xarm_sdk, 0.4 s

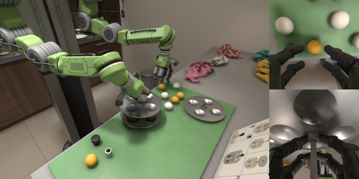R 518 80 134, -4 61 -79, -100 -7 0, 16, tips 18 -16 146, 18 15 146, -18 6 142, -18 -5 142. L 454 342 87, 0 0 -100, -11 -99 0, 37, tips 19 26 146, 18 -27 146, -18 -26 146, -18 26 146. Base. Camera 852 -306 503, -59 60 -55, 73 68 -3
right.set_servo_cartesian([518.4, 79.5, 133.6, -179.8, 37.9, -85.7])
right.set_gripper_position(106)
right.move_thumb(18.0, -16.3, 146.2)
right.move_index(18.4, 15.4, 146.1)
right.move_middle(-18.4, 6.4, 142.3)
right.move_ring(-18.4, -5.4, 142.4)
left.set_servo_cartesian([454.3, 341.6, 87.2, 179.9, 0.1, -6.4])
left.set_gripper_position(247)
left.move_thumb(18.9, 25.9, 146.1)
left.move_index(18.4, -26.8, 146.2)
left.move_middle(-18.4, -26.3, 146.1)
left.move_ring(-18.4, 26.1, 146.3)
base.move(0.0, 0.0, 0.0)

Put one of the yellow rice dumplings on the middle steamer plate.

right.set_servo_cartesian([517.5, 79.4, 132.0, -179.9, 37.9, -85.8])
right.set_gripper_position(128)
right.move_thumb(18.0, -18.6, 146.5)
right.move_index(18.4, 16.6, 146.2)
right.move_middle(-18.4, 8.6, 142.6)
right.move_ring(-18.4, -6.6, 142.5)
left.set_servo_cartesian([452.7, 340.1, 56.2, 179.9, 0.1, -6.4])
left.set_gripper_position(249)
left.move_thumb(18.9, 25.3, 146.0)
left.move_index(18.4, -27.6, 146.1)
left.move_middle(-18.4, -26.4, 146.1)
left.move_ring(-18.4, 25.7, 146.2)
base.move(0.1, 0.1, 0.0)
